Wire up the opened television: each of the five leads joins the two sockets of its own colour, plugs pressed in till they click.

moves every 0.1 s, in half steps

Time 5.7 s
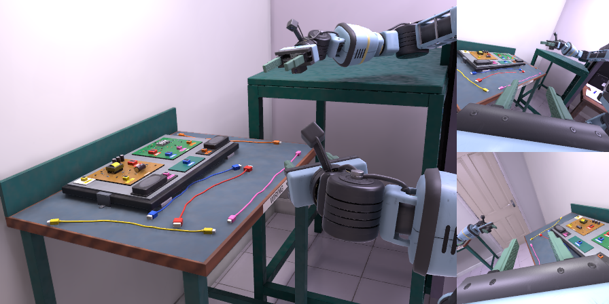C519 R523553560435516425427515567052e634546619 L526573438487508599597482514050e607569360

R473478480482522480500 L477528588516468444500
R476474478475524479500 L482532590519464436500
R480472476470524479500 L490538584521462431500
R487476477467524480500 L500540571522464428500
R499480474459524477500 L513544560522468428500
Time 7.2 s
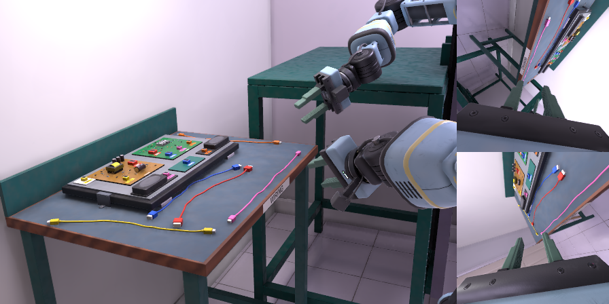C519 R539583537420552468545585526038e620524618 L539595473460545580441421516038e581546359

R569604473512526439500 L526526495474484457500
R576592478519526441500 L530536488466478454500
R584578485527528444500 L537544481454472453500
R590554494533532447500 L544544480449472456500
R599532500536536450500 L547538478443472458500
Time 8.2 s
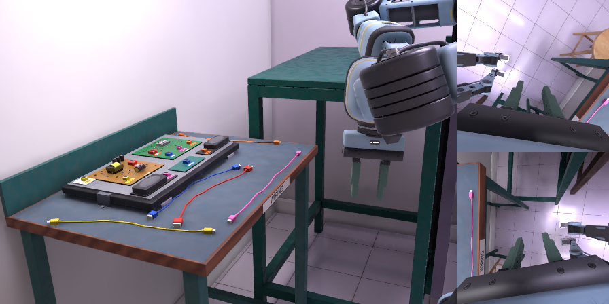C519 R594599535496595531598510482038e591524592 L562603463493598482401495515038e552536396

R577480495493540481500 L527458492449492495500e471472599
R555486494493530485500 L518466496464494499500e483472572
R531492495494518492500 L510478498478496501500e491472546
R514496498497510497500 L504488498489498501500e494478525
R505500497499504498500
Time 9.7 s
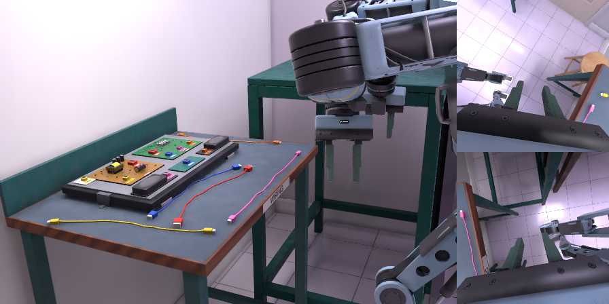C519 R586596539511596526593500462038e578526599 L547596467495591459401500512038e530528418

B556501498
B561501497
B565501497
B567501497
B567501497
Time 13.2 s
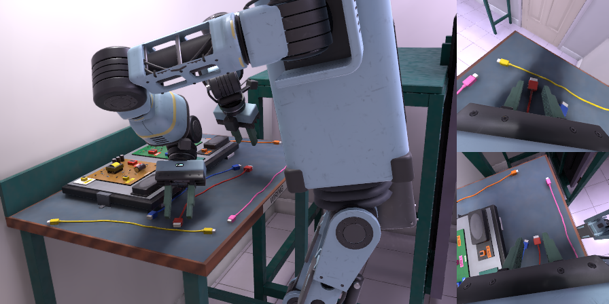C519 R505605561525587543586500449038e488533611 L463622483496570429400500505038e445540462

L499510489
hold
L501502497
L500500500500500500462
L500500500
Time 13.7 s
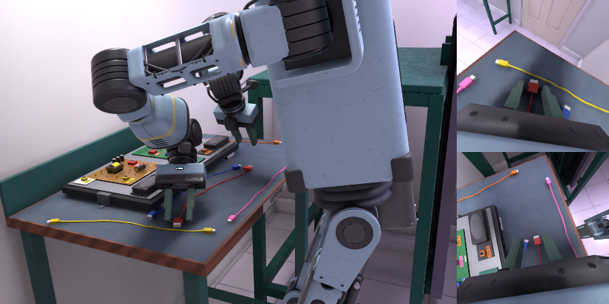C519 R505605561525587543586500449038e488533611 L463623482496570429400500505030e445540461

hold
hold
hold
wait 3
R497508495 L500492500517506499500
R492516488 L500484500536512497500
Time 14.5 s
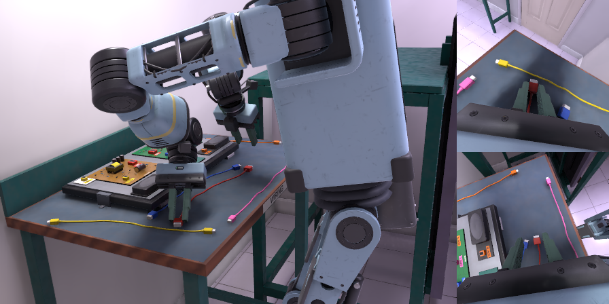C519 R504605561525587543586500449038e488533611 L463622482495574433400500507018e444539459

R490520483505500497500 L499484498553518491500
R489522481509500496500 L500486500565522488500e491454376
R490520483514500491500 L501486502568524484500
R491520486516500488500e477506445 L503486503569524481500
R491518486519500489500e473494437 L503486503569524477500
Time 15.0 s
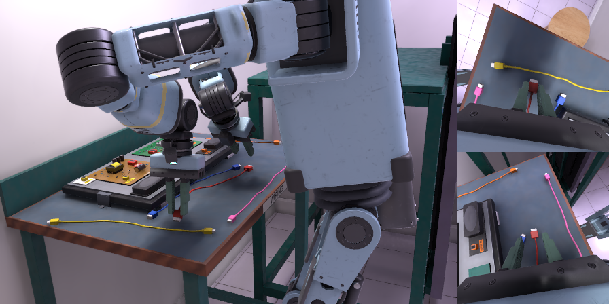C519 R502611556531580552586500449038e483537600 L463618482497599486404501527018e445529424

R490514487518500492500e480502443 L501486502568524475500
R492514488514500491500e489512457 L501490502561522474500
R494512492510500493500 L504490505551518476500
R496508495 L508486516534512484500
R497506499502500499500 L511484524516506492500
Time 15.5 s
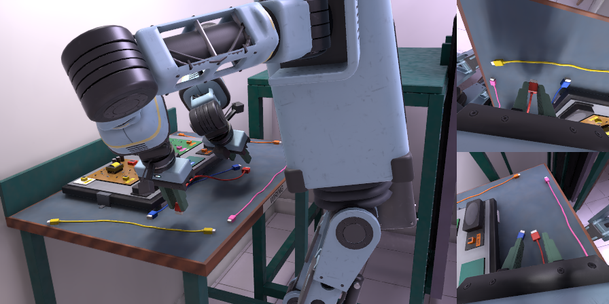C519 R500614553536571561586500449038e480539589 L464614484519591536411500545018e458527397

R498504501 L509488515
L504496505
L500500500500500500500
hold
R502502499500496500500
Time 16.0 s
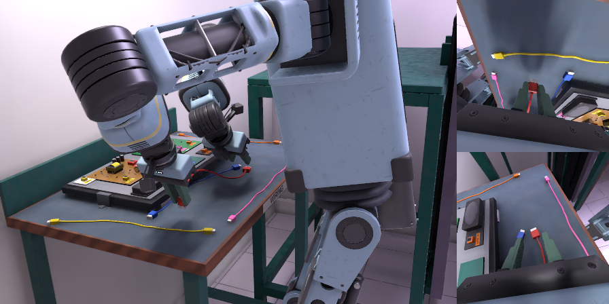C519 R500615553536571561586500449038e480539588 L466613486520590538411500546018e458527398

R506508493498478501500
R510518489495462503500
R511524499496472502500
R509526515
R508526523
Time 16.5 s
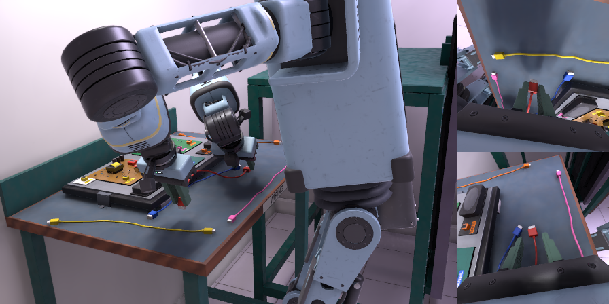C519 R502620553523572565594500467038e480542585 L466613486520590538411500546018e458527398

R507522521
R506514513
R503508505500500500462
hold
hold
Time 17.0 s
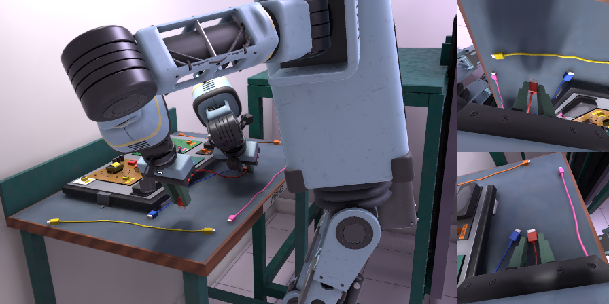C519 R503623557523572565594500467019e481544587 L466613486520591538411500546018e458527398

hold
hold
hold
R495474503496500502500 L493478510
R487448506493500503500 L487452524
R476426509477502508500 L475440547
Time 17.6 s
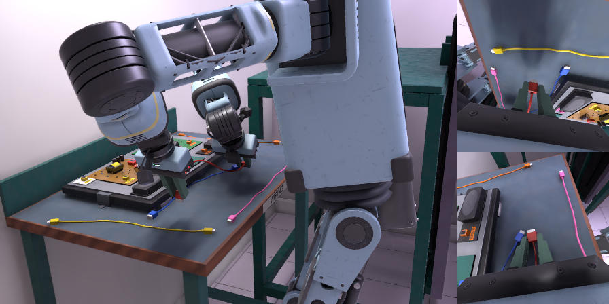C519 R502618557522575563594501467018e480539590 L464607488520591538411500546018e457525398

R463414515462504513500 L461442569502500499500e466472551
R440416523447504518500 L448452588507500497500e461480564
R419430529439504521500 L442470599513500494500e462500570
R405456533439506521500 L442488602515498493500e467518572
R395474535438506524500 L440492603516498492500e473528574
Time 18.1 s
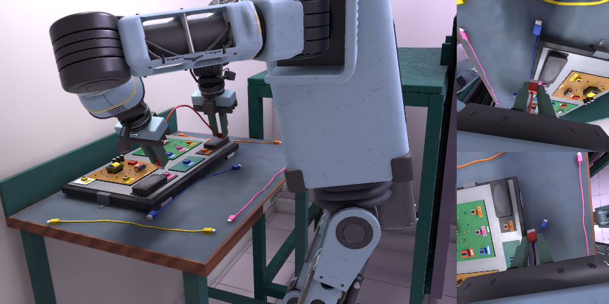C519 R483598563509598519593499463018e496520624 L450597512523587544411501546018e447523416

R389486536437506527500 L439496606518498492500e478534576
R388496539440506528500 L439500606516496492500
R387498541440508528500 L438498604517496494500
R389502541438508529500e558538530 L440502603517498494500
R392506537442506527500 L441508600517498494500
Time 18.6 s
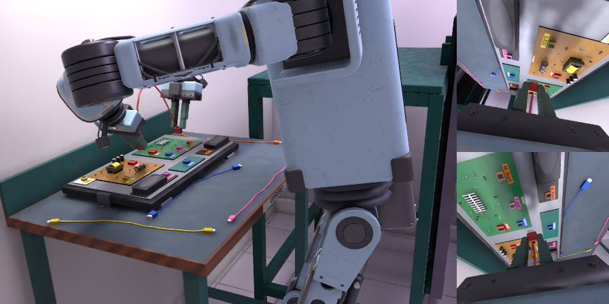C519 R452596574484591461591498458018e519526642 L433596541529576558410500544018e443534439

R398512536450506525500 L444516592513498494500
R420526528465506519500 L457530569509498496500
R448536517480504509500 L474540543
R476530505 L489534518e512514534
R492522497 L497522503
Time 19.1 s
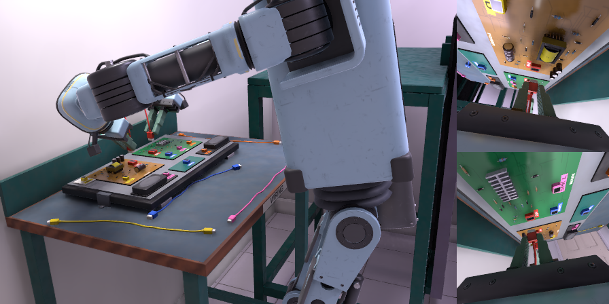C519 R433601581471573439589498455018e519538640 L423603558531570564410500543018e446544460

hold
L501506497
hold
hold
hold
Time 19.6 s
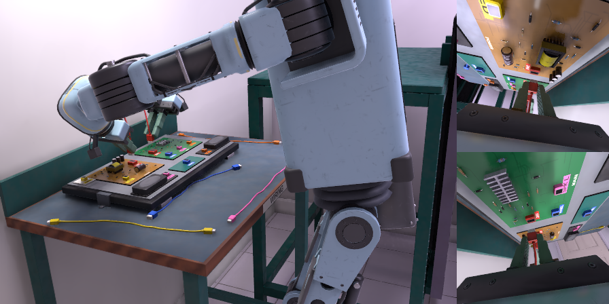C519 R433603580471574439589498455018e519539639 L423604557530571564410500543018e446544460

hold
R500500500498500501500
hold
hold
hold
R504514498503498501500 L500508500502500499500
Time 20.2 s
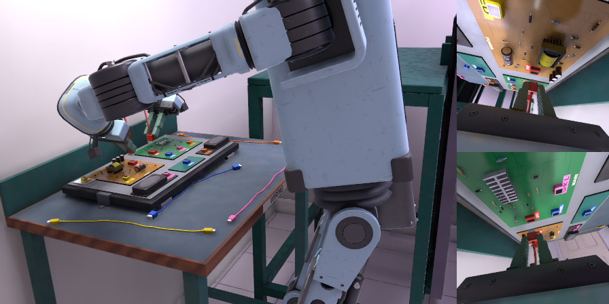C519 R433603580470573438589498455018e519539639 L423604557530571564410500543018e446544460

R505528497503496503500 L502516499
R504526498503498503500 L502518499501500497500
R500516500 L501514502
R500512500 L503514501
R500512500 L502514499
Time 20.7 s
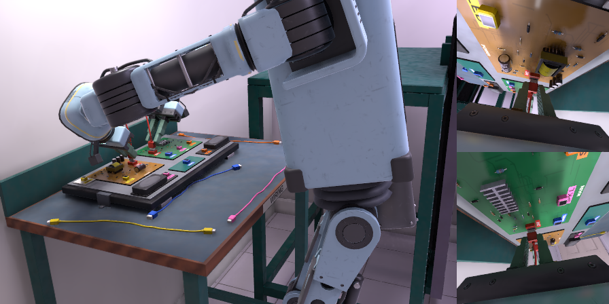C519 R434608580470574440590501456018e519542639 L423608557531570565410500543018e447547461

R500512500 L500512500498500501500
R500516500502500499500 L500516500496500502500
R501524502505500496500e489500496 L499524498495500503500
R501532502506500495500e487500495 L499532498493500503500
R502526504 L498526496
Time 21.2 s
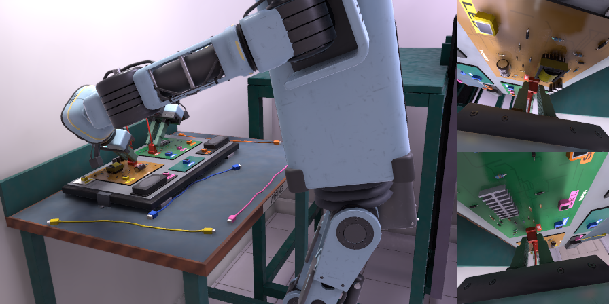C519 R434610580470575440590501456018e518542638 L423610557530571564410500543018e448548462

hold
hold
R501514502504500498500 L499514498496500502500
R501504502502500499516 L500504500500500500516
R500502500 L500500500
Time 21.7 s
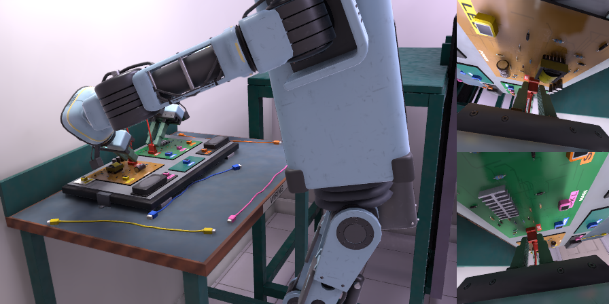C519 R434610580470574440590501456019e518542638 L423611557531570565410500543027e448549461

R500500500502500499500
hold
R500500500500500500500
hold
hold
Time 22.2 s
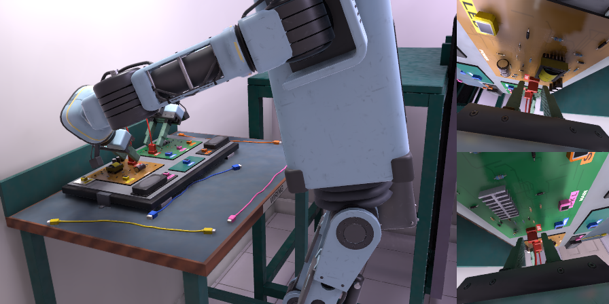C519 R434611580470574440590501456034e518542638 L423610557530570564410500543034e447548461

L500502500
hold
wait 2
L500504500
R502504499
hold
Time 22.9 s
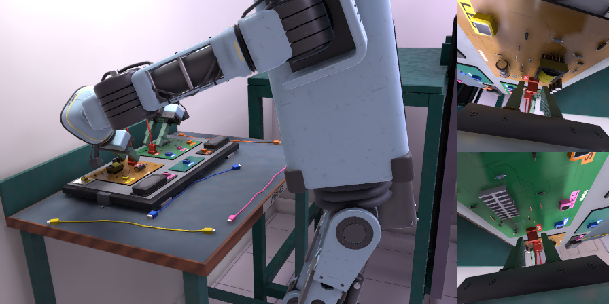C519 R434611580470574440590501456034e518542638 L423610557530570564410500543034e447548461

R500502500
hold
hold
R508488512 L494488483
R517474523500500500496 L489472463499500498496
R534462517502498499500 L501462445496496502500e481462430
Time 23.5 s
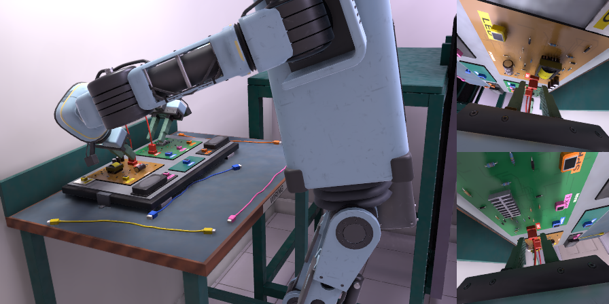C519 R437607583470575440590501456030e521541640 L422606552530571564409500542030e446547457

R550462503505494496500 L520460433493490503500
R556470483511486495500 L541466431489486505500
R557484461515480493500e501472506 L558478436485482505500
R553492449516478492500e484474499 L569482444484480503500
R549496444519476493500 L575484448484480503500e495414460
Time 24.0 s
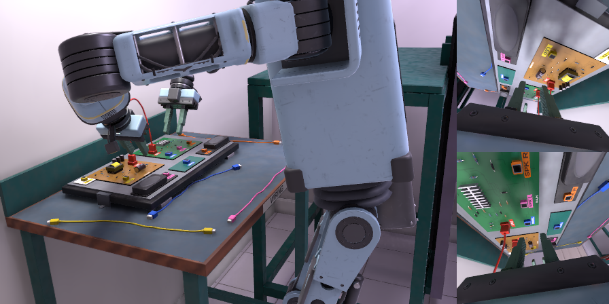C519 R452601575483583446596501471030e524533644 L436599534516580558404500527030e443530434

R549502440521474493500 L581490447482480504500e497408479
R547500441522474494500 L580488450481480502500e501436482
R549502440522476494500 L580492450480478500500e505484473
R547502439520478495500 L577492451485482500500e506506471
R542498443517480499500 L569488455489486501500e507502472
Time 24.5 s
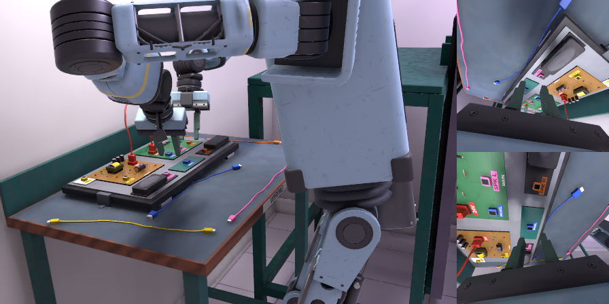C519 R465601558498592462600500494030e514529639 L458596521504588547400500509030e444517426

R536502455511486499500 L557494462493492499500e506502480
R525500469504492500500 L543496474e506502484
R514502483 L524500485
hold
L500500500
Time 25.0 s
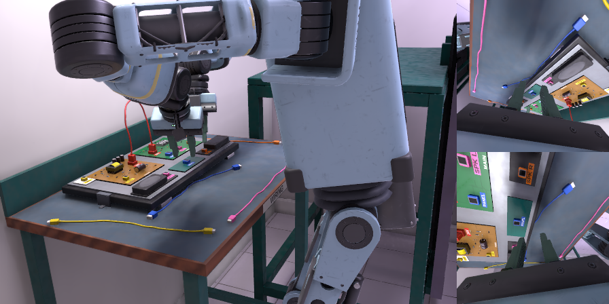C519 R470601552499594465600500500030e509528635 L465595516503589545400501506030e445518422

hold
hold
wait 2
R500498500
L500498500
hold
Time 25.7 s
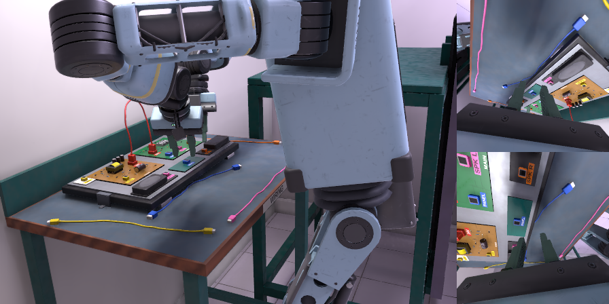C519 R470600552499594465600500499030e509528635 L465595516504589545400501507030e445518422

L500500500
hold
B500500503
B500500515
B500501532
B500502547
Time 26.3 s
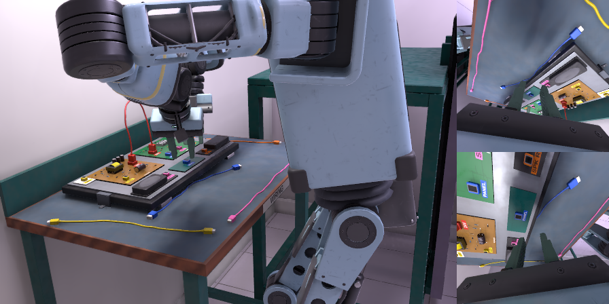C519 R467600547502594465600500506030e503528633 L465595510501589545400501500030e449518417

R499500498 B500502558
B500502564
B501502564
B501502560
B500501551
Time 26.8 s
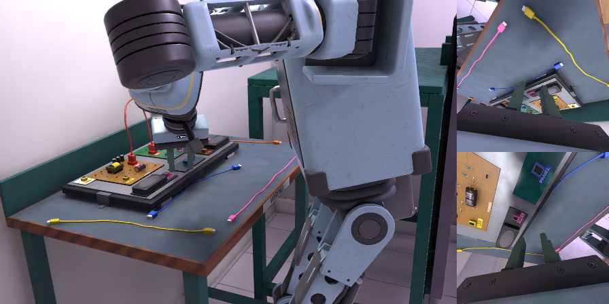C519 R459601527510594467596500529030e474528619 L466595490490589544403501477030e472518396

B500501537
B500501520
hold
hold
hold
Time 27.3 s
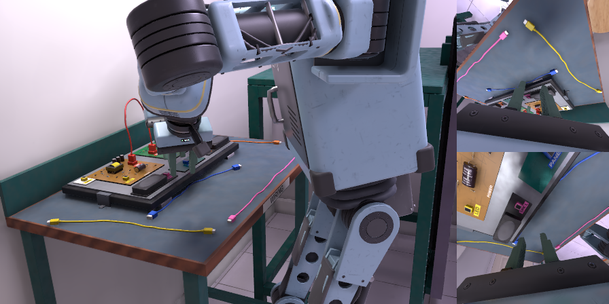C519 R458601522512594467594500534030e466528613 L467595486488589543404501472030e480518391

hold
hold
R479502488503496501500 L507498490493492499500
R455504475511488504500 L515498480485482496500
R437506465522472510500 L516498477478472490500
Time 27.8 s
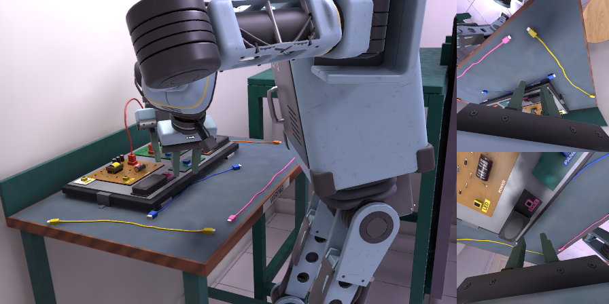C519 R452601518512596473591500541030e463528608 L469595483486593535407500463030e480517391

R429506460532458516500 L513500476472464487500
R424506456538450524500 L516500477470460483500
R424506456538448529500e463470374 L518502476469458481500e473482546
R423506458535448532500e477472385 L518504476470458479500e475484545
R423506458532446536500e489480395 L519504478470458474500
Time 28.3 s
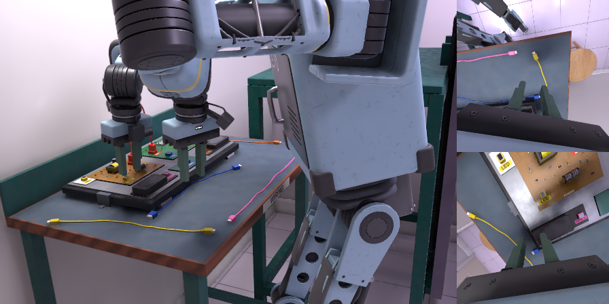C519 R432603506491599507562500579030e453522576 L474595477497600504429501430030e473513402

R423508458527444540500e496488411 L519508478474458472500
R421508457523444545500e500492425 L518510481478456471500
R423512457517446545500e504498441 L518514481479458468500
R423514458513446547500 L517516483480458467500
R425520462508446547500 L515520489485458467500
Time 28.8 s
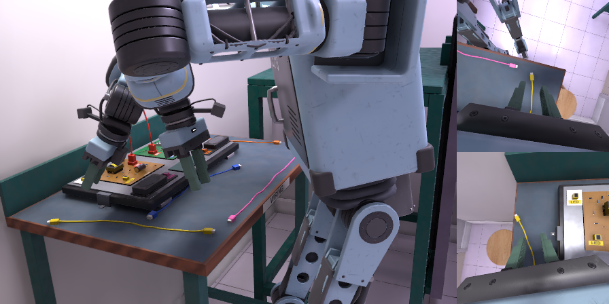C519 R411606494446584507514500599030e453521557 L479599472529595489463500407030e470516407

R431530466504450542500 L514524491488460468500
R443536476502462532500 L510522493492468473500
R458540484498476521500e504554505 L507520497495476480500
R475534494498488510500e504548509 L506518499497486488500
R489522501 L504514500
